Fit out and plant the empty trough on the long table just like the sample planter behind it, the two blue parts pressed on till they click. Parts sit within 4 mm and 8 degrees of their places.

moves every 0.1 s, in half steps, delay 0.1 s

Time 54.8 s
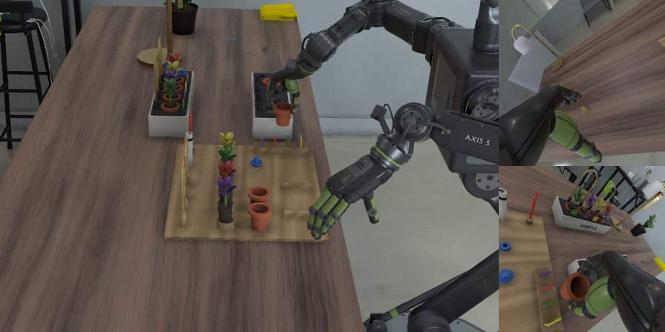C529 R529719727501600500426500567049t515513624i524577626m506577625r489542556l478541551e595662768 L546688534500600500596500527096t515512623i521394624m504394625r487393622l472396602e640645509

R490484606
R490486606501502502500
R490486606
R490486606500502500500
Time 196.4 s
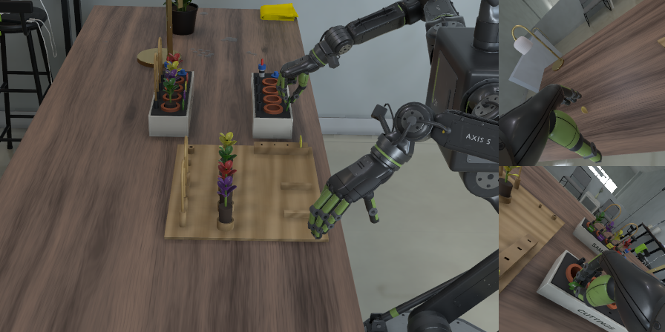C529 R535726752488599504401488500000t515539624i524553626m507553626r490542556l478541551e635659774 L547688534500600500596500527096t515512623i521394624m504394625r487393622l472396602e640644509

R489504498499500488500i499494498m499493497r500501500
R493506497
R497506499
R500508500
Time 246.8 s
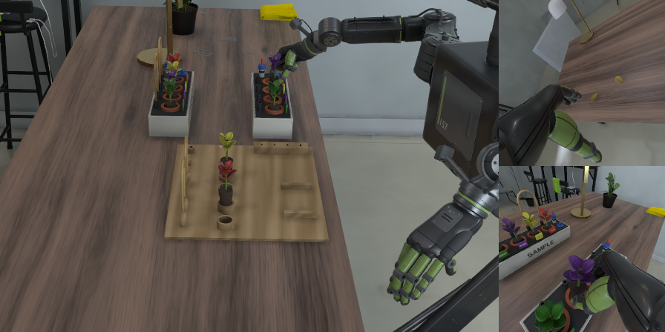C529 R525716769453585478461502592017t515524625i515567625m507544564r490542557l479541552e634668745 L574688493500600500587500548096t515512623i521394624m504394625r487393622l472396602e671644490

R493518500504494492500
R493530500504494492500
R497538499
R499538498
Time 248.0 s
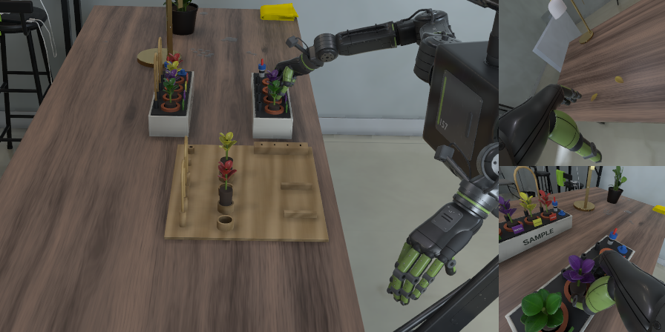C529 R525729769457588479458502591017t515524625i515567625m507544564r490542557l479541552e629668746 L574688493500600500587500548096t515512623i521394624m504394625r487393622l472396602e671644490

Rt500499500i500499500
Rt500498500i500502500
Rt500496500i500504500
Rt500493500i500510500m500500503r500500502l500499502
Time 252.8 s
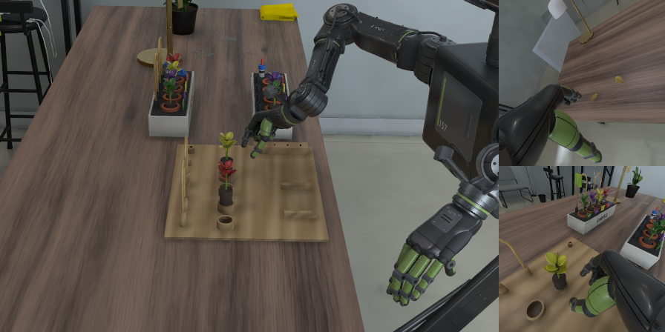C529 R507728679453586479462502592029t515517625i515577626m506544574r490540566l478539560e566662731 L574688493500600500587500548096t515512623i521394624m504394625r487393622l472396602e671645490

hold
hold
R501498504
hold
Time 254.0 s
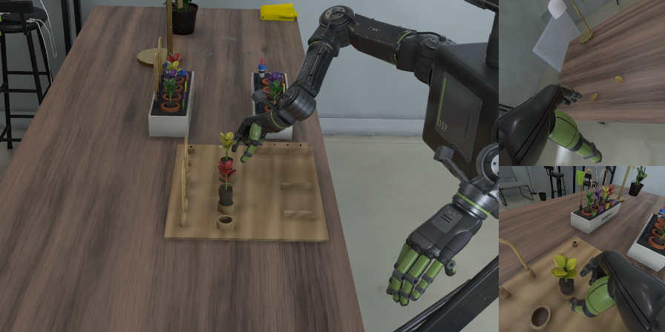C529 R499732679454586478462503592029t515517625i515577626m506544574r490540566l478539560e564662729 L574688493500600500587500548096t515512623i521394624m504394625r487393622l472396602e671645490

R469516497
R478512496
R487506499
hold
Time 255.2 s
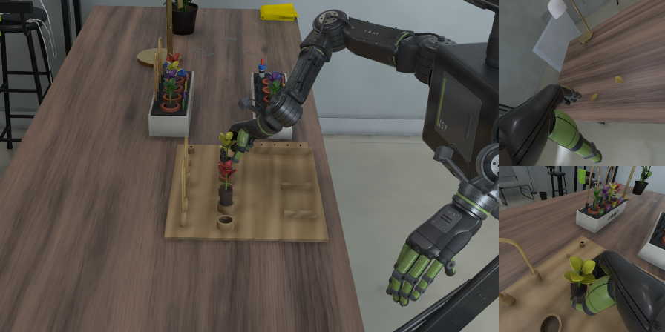C529 R492736678454586478462503592021t515522625i515571626m506544574r490540566l478539560e559664725 L574688493500600500587500548096t515512623i521394624m504394625r487393622l472396602e671645490

Rt500505500i500494500
Rt500502499i500496499
Rt501507498i501493498m500500499r500500498l501501498
Rt501508498i501492498m501500497r500500497
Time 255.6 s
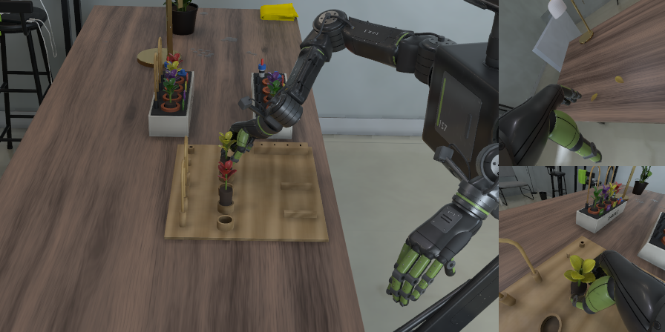C529 R492736678454586478462503592017t515523625i515568626m506544574r490540566l478539559e559664725 L574688493500600500587500548096t515512623i521394624m504394625r487393622l472396602e671645490

Rt501509498i501492498l501500497
Rm500500497r500500497l500500497
Rm500500497r500500497
Rm500500497l500500498
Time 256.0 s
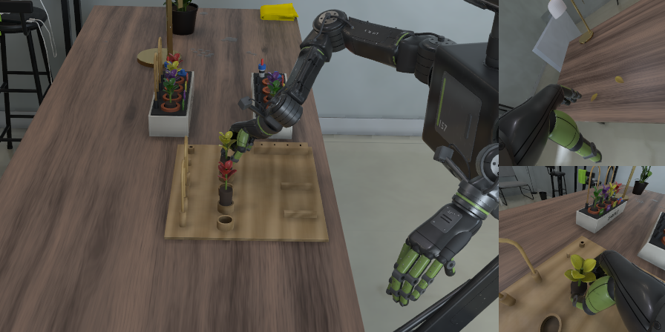C529 R492736678454586478462503592016t515524624i515568625m506544570r490540562l479539556e559664725 L574688493500600500587500548096t515512623i521394624m504394625r487393622l472396602e671645490

R500496500m500500497r500500497l501501498
R500490500
R503482501m500500497r500501498l500501498
R503472501
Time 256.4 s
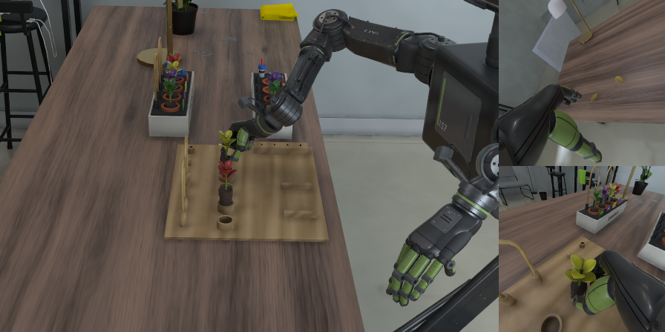C529 R492735678454586478462503592016t515525624i515568625m507544567r490540559l479540553e559664725 L574688493500600500587500548096t515512623i521394624m504394625r487393622l472396602e671645490

R501462502e506482508
R501450509m500501499r500501499l500501499e515478514
R506440523e526480524
R514438549 Le500502500
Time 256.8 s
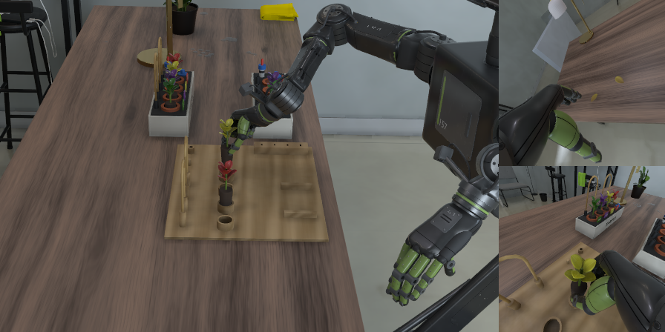C529 R493724680454586478462503592017t515525624i515568625m507545564r490542558l478541552e563660728 L573689493500600500587500548096t515512623i521394624m504394625r487393622l472396602e671643490

R523440574
R527448590
R527454597
R529464599
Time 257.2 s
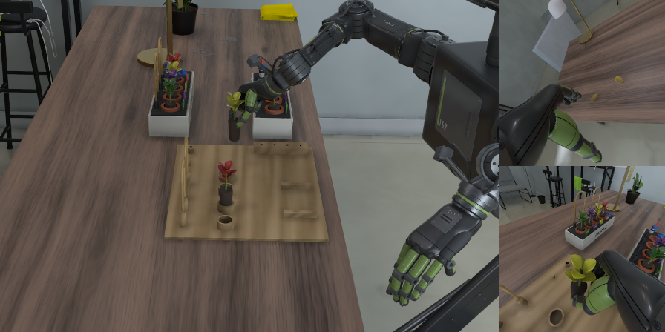C529 R498714695454586478462503592017t515525624i515568625m507545564r490542557l478542552e576659738 L574688493500600500587500548096t515512623i521394624m504394625r487393622l472396602e671644490

R527466597
R527466597
R529466599e591526520
R529466599501500502500e584532513
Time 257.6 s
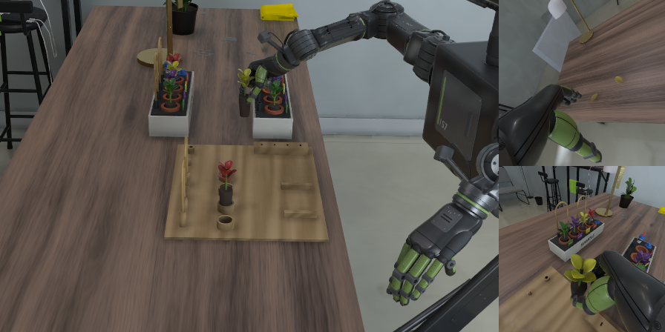C529 R504706717454586478462503592017t515525624i515568625m507545564r490542557l478542552e598663746 L574688493500600500587500548096t515512623i521394624m504394625r487393622l472396602e671644490

R526466599e575532507
R526466599
R527466597
R527466597
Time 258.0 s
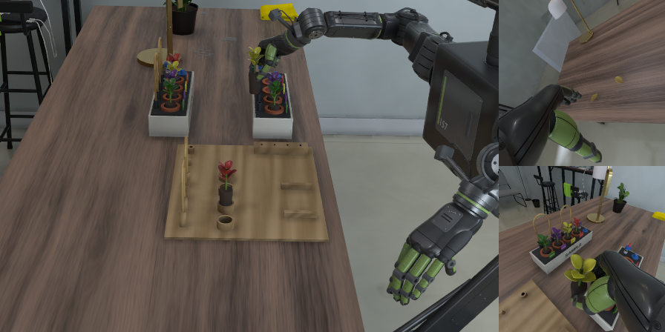C529 R511699738454586479461502592017t515525624i515568625m507545564r490542557l478542552e614669747 L574688493500600500587500548096t515512623i521394624m504394625r487393622l472396602e671644490

R527466597
R527466597e527514496
R526466599e519516497
R526470599
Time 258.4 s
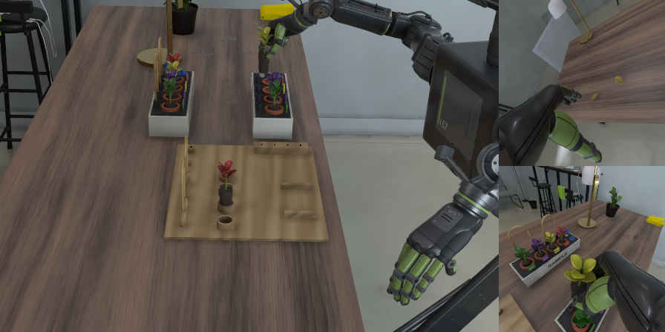C529 R518691763453586479462502592017t515525624i515568625m507545564r490542557l478542552e623673746 L574688493500600500587500548096t515512623i521394624m504394625r487393622l472396602e671644490

R526478596501500502500
R523500584
R518522570
R514542549
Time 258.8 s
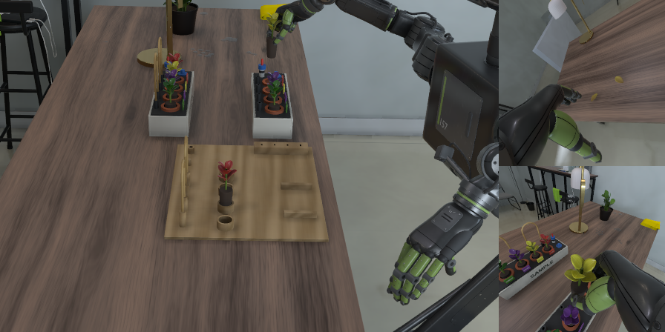C529 R523690780453586479461502592017t515525624i515568625m507545564r490542557l478542552e625673746 L574688493500600500587500548096t515512623i521394624m504394625r487393622l472396602e671644490

R507554529
R502562513e509516496
R499564503e509516496
R500564500e509514496
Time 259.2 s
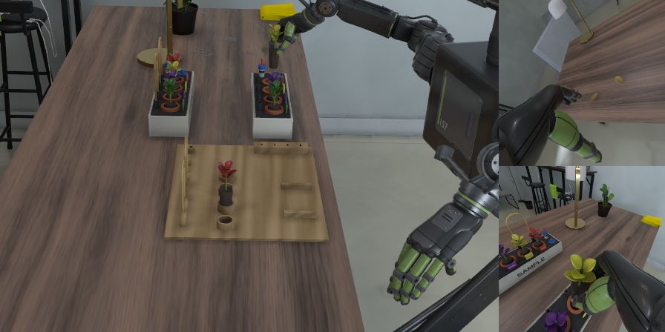C529 R525702786453586479461502592017t515525624i515568625m507545564r490542557l478542552e627675745 L574688493500600500587500548096t515512623i521394624m504394625r487393622l472396602e671644490

R499560498e503510498
R499548498t500507499
R499532498
R499516498
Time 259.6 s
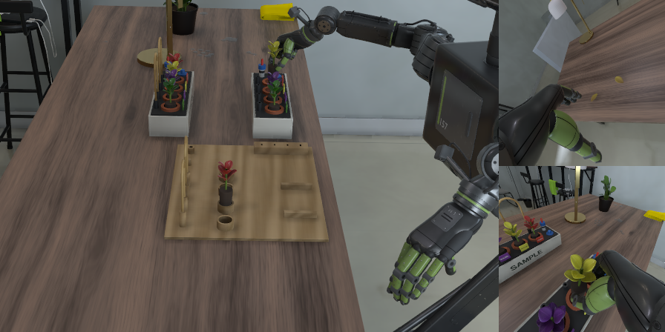C529 R525714786453586479461502592017t515524624i515567625m507545564r490542557l478542552e628677745 L574688493500600500587500548096t515512623i521394624m504394625r487393622l472396602e671644490

hold
hold
hold
hold
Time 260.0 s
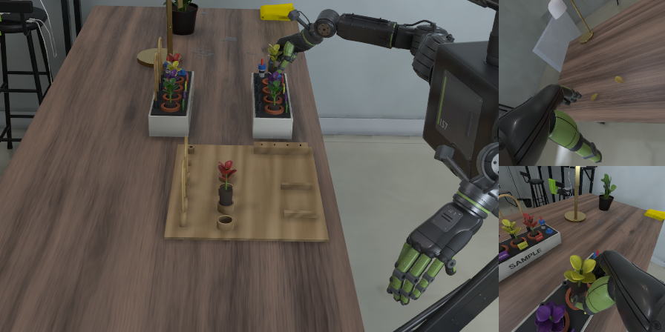C529 R525715786453586479461502592017t515524624i515567625m507545564r490542557l478542552e629678745 L574688493500600500587500548096t515512623i521394624m504394625r487393622l472396602e671644490

hold
hold
R497498495
hold
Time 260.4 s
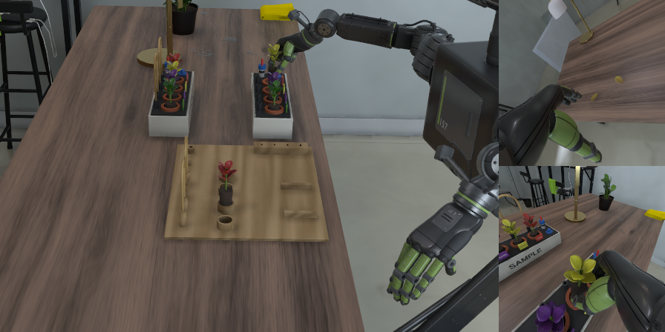C529 R525715786453586479461502592017t515524624i515567625m507545564r490542557l478542552e629678745 L574688493500600500587500548096t515512623i521394624m504394625r487393622l472396602e671644490

hold
hold
R500506500512504504500
R501516497522508507500
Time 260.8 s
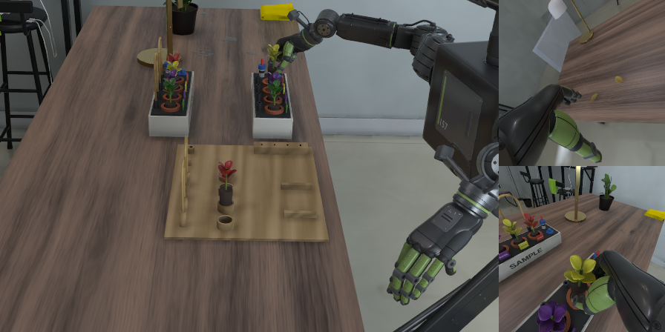C529 R524715786452586480462500592017t515524624i515567625m507545564r490542557l478542552e628678745 L574688493500600500587500548096t515512623i521394624m504394625r487393622l472396602e671644490

R499526496517506508500
R498532497509502506500
R499540498504502502500
R499544498
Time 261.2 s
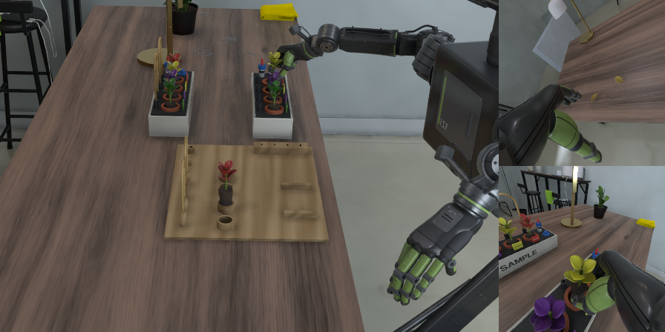C529 R525722786448585491465489593017t515524624i515567625m507545564r490542557l478542552e631680744 L574688493500600500587500548096t515512623i521394624m504394625r487393622l472396602e671644490

R499536498e498516497
R499524498
R499510498
hold
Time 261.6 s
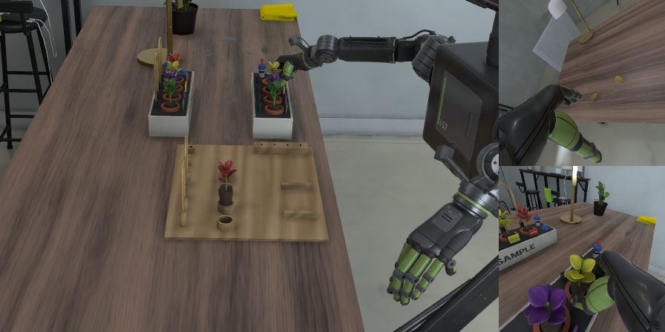C529 R524729786448585492466488593017t515524624i515567625m507545564r490542557l478542552e631683743 L574688493500600500587500548096t515512623i521394624m504394625r487393622l472396602e671645490

hold
hold
Rt499504499i500496499
Rt500501500i500499500
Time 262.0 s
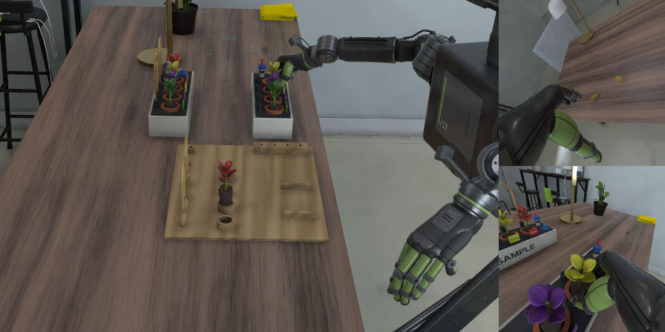C529 R525729786448585491466489593017t516524624i515568625m507545564r490542557l478542552e631683743 L574688493500600500587500548096t515512623i521394624m504394625r487393622l472396602e671645490

Rt500498500i500502500
Rt500495500i501504500
Rt499491500i500508500m500499502r500500502l500499501
Rt499490500i500507500m500499505r500498503l500498503
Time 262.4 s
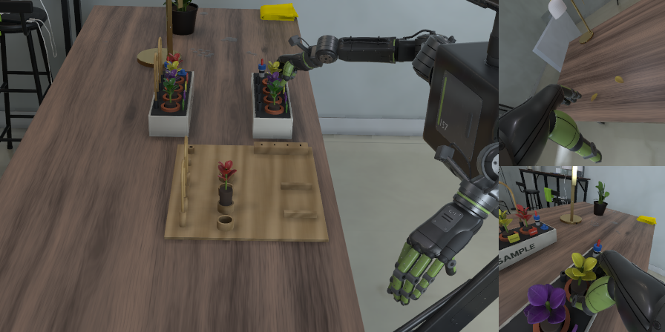C529 R525729786448585491466489593020t517523624i515571626m507545564r490542557l478542552e631683743 L574688493500600500587500548096t515512623i521394624m504394625r487393622l472396602e671645490

Rt498491500m500499507r500499506l500499502
Rt498496500i500501500m500500506l501499505
Rt499501500m500500505r500500504
Rt500503500l501499504
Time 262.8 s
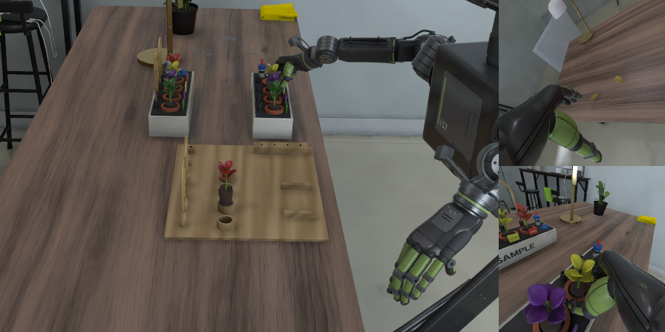C529 R525729786448585491466489593031t515514624i515577626m507544572r490541563l479540556e631683743 L574688493500600500587500548096t515512623i521394624m504394625r487393622l472396602e671645490

Rr500500502l500500502
hold
Rl500500501
R500498500
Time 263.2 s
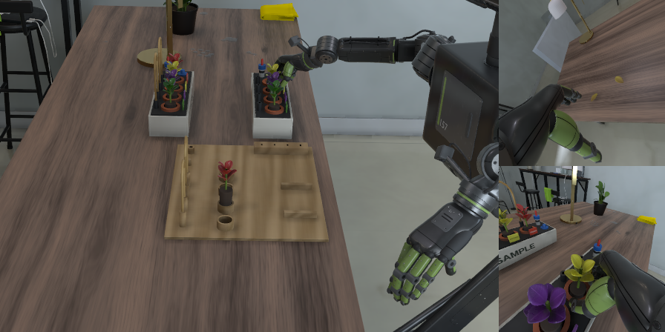C529 R525729786448585492466488593029t515517624i515577626m507544574r490541566l479539559e631683743 L574688493500600500587500548096t515512623i521394624m504394625r487393622l472396602e671645490

R504496499
R511492502
R518486502
R528482503
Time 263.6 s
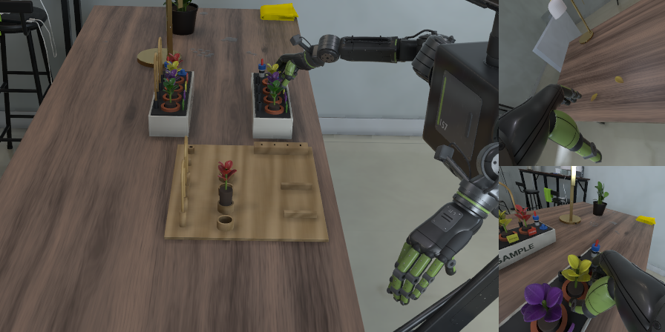C529 R526728786448585492466488593029t515517624i515577626m507544574r490541566l479539560e632683743 L574688493500600500587500548096t515512623i521394624m504394625r487393622l472396602e671645490

R537478504
R541466504
R540446502
R541428496499498498500e542478491
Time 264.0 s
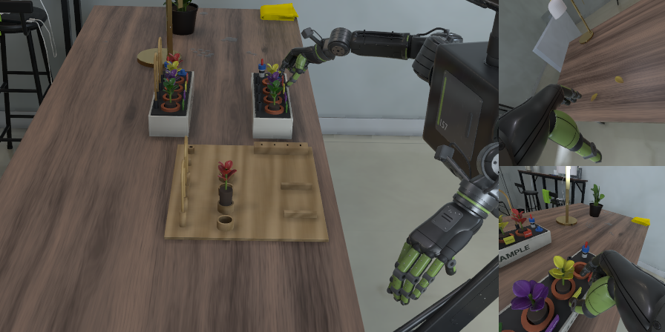C529 R536720787448585492466488593029t515517624i515577626m507544574r490541566l479539560e641680741 L574688493500600500587500548096t515512623i521394624m504394625r487393622l472396602e671645490

R544414487e541478489
R539418464497498499500e540480487
R524436433496498498500e537486487
R504462410e520496491
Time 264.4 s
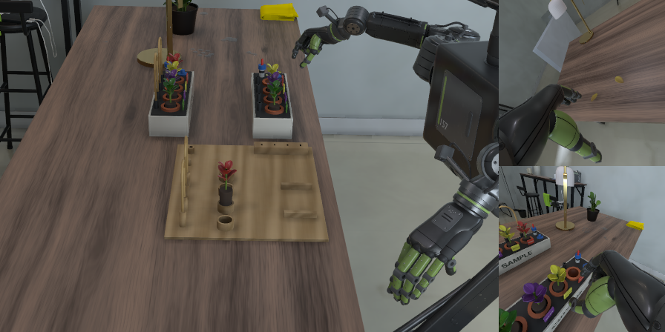C529 R544705781449585490465490593029t515517624i515577626m507544574r490541566l479539560e648676739 L574688493500600500587501548096t515512623i521394624m504394625r487393622l472396602e671644490

R485488399497500499500e505504497
R473506395497500499500e492508503
R469514393496498498500e481508508
R470514395e473508511
